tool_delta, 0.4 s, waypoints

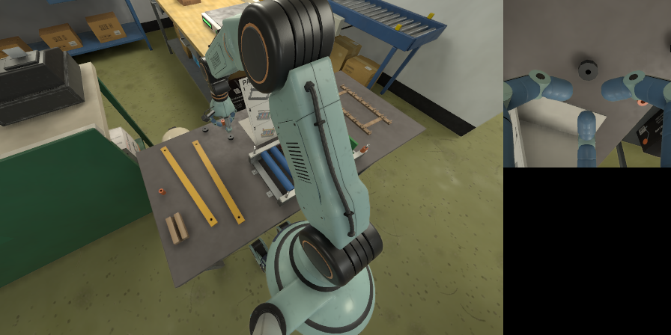R -112 546 521, 0 100 0, -41 0 91, 30, tips 0 -23 133, 20 11 132, -20 11 133. Base. Head -31 60. Camera 645, 0 87 50, 100 0 0

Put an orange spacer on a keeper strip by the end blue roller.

R498585521500500530501t500500500i500500500m500500500 B500500500 E500500
